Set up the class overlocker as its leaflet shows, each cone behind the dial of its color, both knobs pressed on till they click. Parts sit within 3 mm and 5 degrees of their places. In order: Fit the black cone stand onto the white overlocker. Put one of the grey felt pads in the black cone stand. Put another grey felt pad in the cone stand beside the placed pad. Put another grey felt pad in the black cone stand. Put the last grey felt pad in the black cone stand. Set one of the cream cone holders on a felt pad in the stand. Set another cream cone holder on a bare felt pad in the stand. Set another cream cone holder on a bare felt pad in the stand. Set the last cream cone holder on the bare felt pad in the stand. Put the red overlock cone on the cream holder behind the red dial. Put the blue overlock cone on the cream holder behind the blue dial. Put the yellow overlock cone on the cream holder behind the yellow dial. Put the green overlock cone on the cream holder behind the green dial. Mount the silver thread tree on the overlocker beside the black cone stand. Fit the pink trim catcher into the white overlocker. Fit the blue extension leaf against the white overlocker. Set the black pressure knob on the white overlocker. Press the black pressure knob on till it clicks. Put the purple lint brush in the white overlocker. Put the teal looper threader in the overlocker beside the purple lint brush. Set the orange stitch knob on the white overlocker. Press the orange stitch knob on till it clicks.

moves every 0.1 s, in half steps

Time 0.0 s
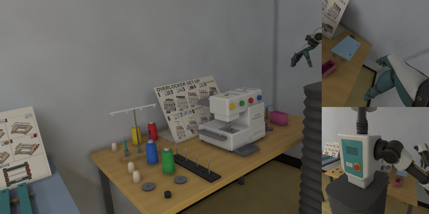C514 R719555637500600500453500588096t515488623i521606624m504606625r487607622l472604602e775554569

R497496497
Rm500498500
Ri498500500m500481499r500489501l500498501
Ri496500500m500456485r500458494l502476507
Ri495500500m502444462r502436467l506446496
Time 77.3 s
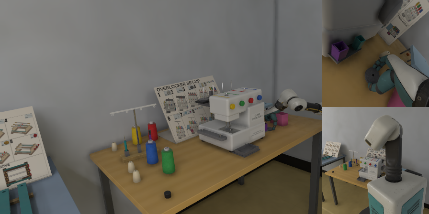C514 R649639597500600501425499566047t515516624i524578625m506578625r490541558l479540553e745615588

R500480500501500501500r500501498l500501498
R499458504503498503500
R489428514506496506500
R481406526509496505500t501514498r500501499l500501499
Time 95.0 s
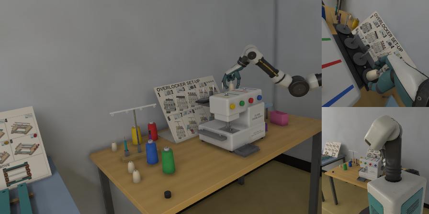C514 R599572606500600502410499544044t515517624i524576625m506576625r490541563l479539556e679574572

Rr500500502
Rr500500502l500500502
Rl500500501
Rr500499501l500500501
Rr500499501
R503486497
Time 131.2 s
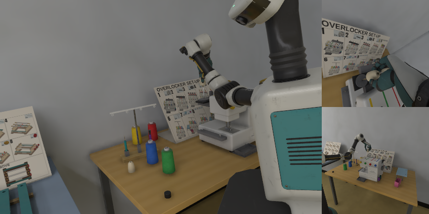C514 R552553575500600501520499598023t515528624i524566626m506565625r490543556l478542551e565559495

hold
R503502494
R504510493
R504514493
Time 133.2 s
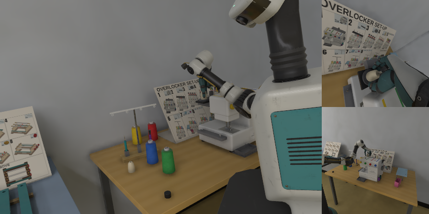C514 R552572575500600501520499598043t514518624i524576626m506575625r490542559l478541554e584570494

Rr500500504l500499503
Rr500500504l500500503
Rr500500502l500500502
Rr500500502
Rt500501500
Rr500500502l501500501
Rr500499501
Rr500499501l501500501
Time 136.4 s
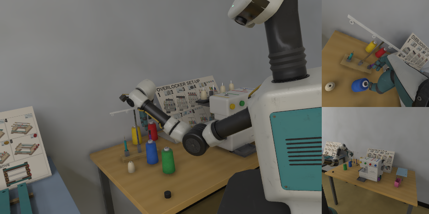C514 R470596527500600501481499598045t515517624i524577626m507577625r490540566l479540559e525590458

R425566428500488500500
R429570427499488501500
R439570434499488501500
R452572446500490500500
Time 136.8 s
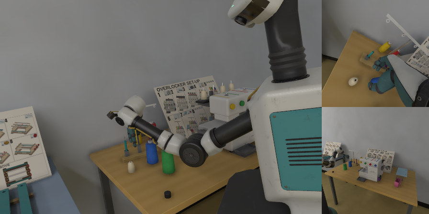C514 R455610514500600500474500596045t515517624i524577626m507577625r490540566l479540559e521594446

R469560463500492500500
R485542481
R497520492
R500506497501498501500
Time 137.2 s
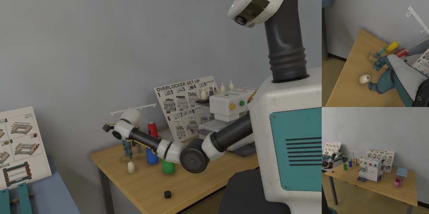C514 R451620509500600500470500595045t515517624i524577626m507577625r490540566l479540559e521597442

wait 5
R501496499
hold
R501496499
hold
R501496499
hold
R501498499
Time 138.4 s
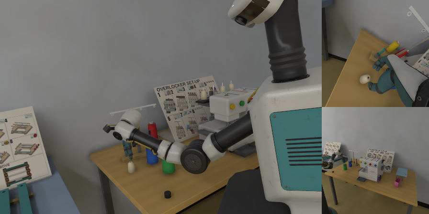C514 R451620509500600501469499595045t515517624i524577626m507577625r490540566l479540559e521597442

R501510499500502500500
R501526499
R501544496499504499500
R501554496t500505500i500495500m500495500
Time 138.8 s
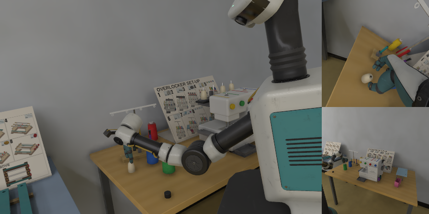C514 R451626509500600500471500596045t515517624i524577626m507577625r490540566l479540559e522598441

R501552496
R501542499500502500500t500505500i500494500m500495500
R501524499i499498500m500499500
R501512499t500507499i499496499m499497499r500500498l500500499
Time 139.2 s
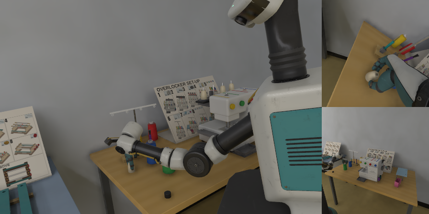C514 R451634509500600500472500596034t515522624i524571626m507572625r490540566l479540559e523600441

Rt500501500i500498500m500499500r500500501l500499500
R500498497t500506499i500496499m500496499r500500499l500500499
Rt500498500i500501500m500500501r500500501l500500501
Rt500503500i500496500m500496500
Rt500498501i500502501m500496501
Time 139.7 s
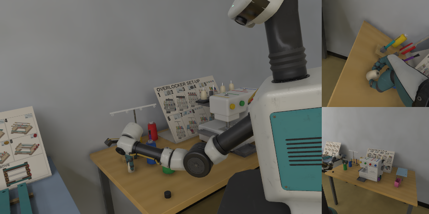C514 R451635509500600500472500596028t515525624i523569625m506569625r490540566l479539559e523600440

Rm500495500
Rm500498500
Rt500506499i500496499m500499499
Rt500510498i500494499m500498499r500500497l500500497
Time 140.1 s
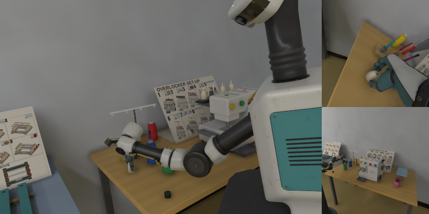C514 R451635509500600500472500596028t515524625i524569626m506566625r490540566l478539559e523600440

Rt500508498l501500497
Rt500507498i500496499m500496498r500500497
Rt500508498i499495499m500495498r500500497l501501498
Rt500509498r500500497l501500498
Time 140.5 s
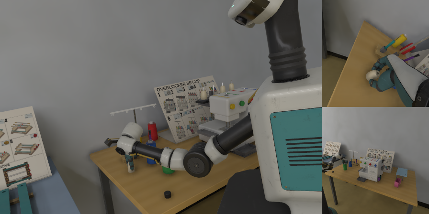C514 R451635509500600500472500596024t515527624i524566625m507566625r490540563l479540556e523600440

Rl500500498
R501492499t501510498m499495499r500500497l500500498
R501476499l500500498
R504454501501502501500t501511498i499495499r500501497l500501498
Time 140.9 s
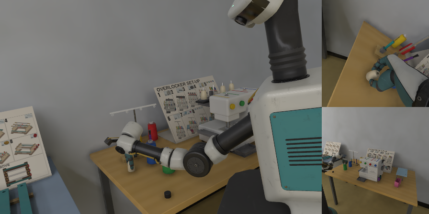C514 R451633509500600500472500596024t515527624i523566625m506565625r490540559l479540553e523600441

R514424511501504501500m500495498l500501498
R527404523503508503500
R540392536503510503500t501511497i500494498m500494498r500501499l500501499
R548396543503510500500l500501499
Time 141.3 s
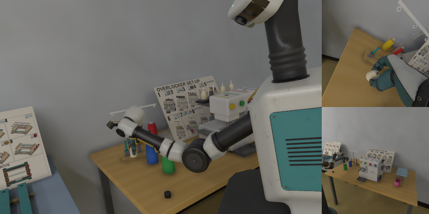C514 R456615515499600502477498597023t515527624i524566625m506565625r490541557l478541552e523597444

R554400548503510500500t501512497r499501499
R558404549501508501500r499501499
R562406551501508501500
R565408554501510501500i499494499r500501499
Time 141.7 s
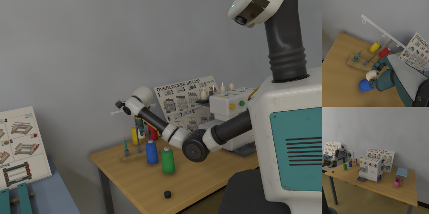C514 R468597525498600503483497599023t515527624i524566625m506565625r490542556l478542551e525593454

R566412555500510500500t501513497
R569416555500510500500i499493498
R571416556501510499500
R574420556503510500500
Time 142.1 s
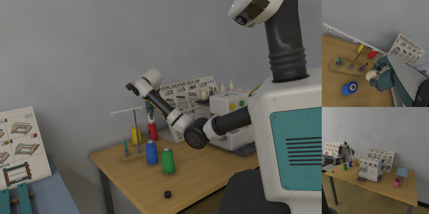C514 R481582536498600503490496599023t515527624i524566625m506565625r490543556l478542551e528585465

R578422557501512501500
R581424557501512501500
R583428557500512500500
R583432557500512500500
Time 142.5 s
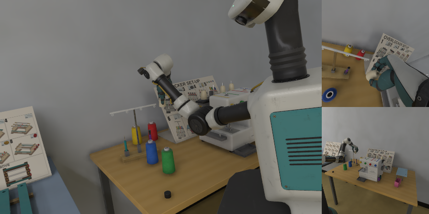C514 R497568548498600504498496600023t515527624i524566625m506565625r490543556l478542551e534577476

R585436556500514500500
R588436556501514501500
R591442556501514501500
R595446557500516500500
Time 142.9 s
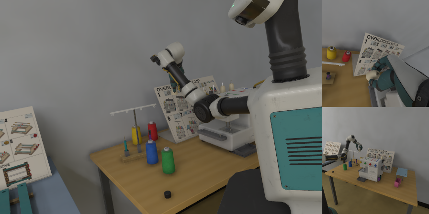C514 R514557560497600504507496600023t515527624i524566625m506565625r490543556l478542551e542567484

R598452557500516500500
R599454556500516500500
R600462554500518500500
R602466553500520500500
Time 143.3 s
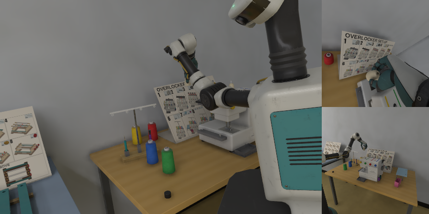C514 R533549571498600503519497598023t515527624i524566625m506565625r490543556l478542551e549557490

R606476551500520500500
R609484548500520500500
R610494547499522499500
R609502543499524499500
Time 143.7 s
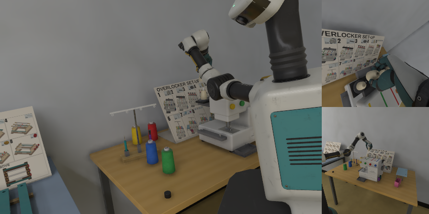C514 R554547582498600502533499594023t515527624i524566625m506565625r490543556l478542551e557549494

R597510534497524497500
R577518524497522497500
R543518510497514497500
R518516501
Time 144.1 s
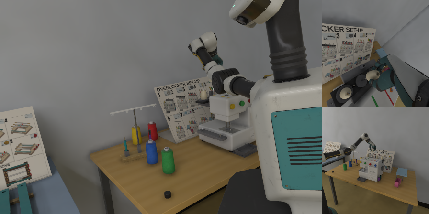C514 R567551586500600499544501590023t515527624i524566625m506565625r490543556l478542551e562544495

R503508497t500513496
R500502494501500499500
hold
hold
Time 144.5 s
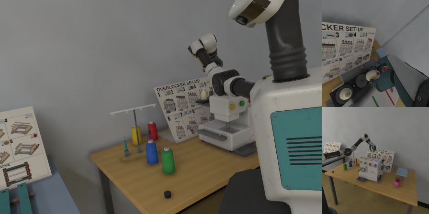C514 R567552586500600500544500590023t515528624i524566625m506565625r490543556l478542551e563545496

hold
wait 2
R501498493
hold
hold
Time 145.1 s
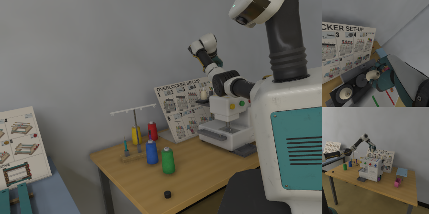C514 R567553586500600500544500590023t515528624i524566625m506565625r490543556l478542551e563546496

hold
R503502491
R501508487501500499500
R503512489
R501516493501500499500
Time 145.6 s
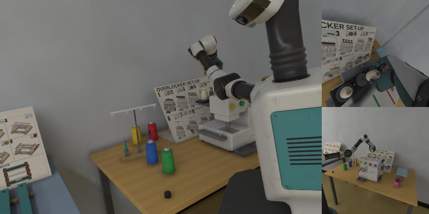C514 R567554585501600500544499590023t515528624i524566625m506565625r490543556l478542551e565550496

R503520494
R501530496
R501546496
R501558496
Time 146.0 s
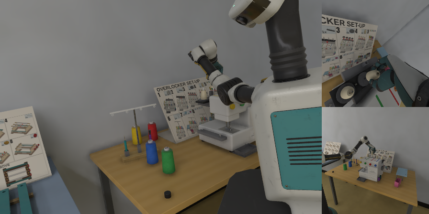C514 R567561585501600501544499590023t515528624i524566625m506565625r490543556l478542551e569556496

R503558494
R503546494
R501530496
R501516496t501510498i499495499m500495498
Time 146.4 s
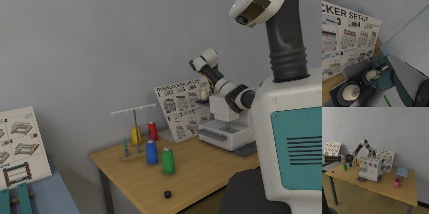C514 R568571585502600501544499590023t515528624i524566625m506565625r490543556l478542551e576564495

Rt500503499i500498499m500498499
Rt500499500i500501500m500501500
Rt500497500i500503500m500503500
Rt500495500i500505500m500505500
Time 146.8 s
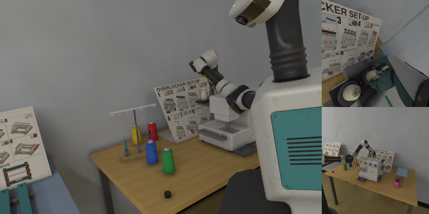C514 R568572585501600501544499590026t515526624i524567625m506567625r490543556l478542551e577565495

Rt500491500i500510500m500511500r500500503l500498504
Rt500493500i500507500m500508500r500499504l500499503
Rr500498507l501498506
Rr500499504
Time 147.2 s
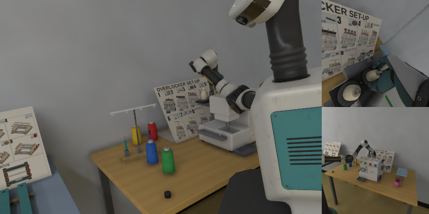C514 R568572585501600501544499590043t515518624i524576625m506576625r490541560l478540554e577565495

Rr500501504l500500503
Rr500500502l500500502
Rr500500502l500500502
Rl501499502
Rr500499501
Rr500499501
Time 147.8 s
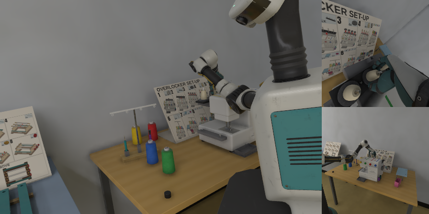C514 R568572585501600501544499590043t515517624i524576625m506576625r490541565l479539559e577565495

Rr500499501
R501486496
R501466496r500500501
R500442494t500489500i500512500m500512500
R497424494501496499500
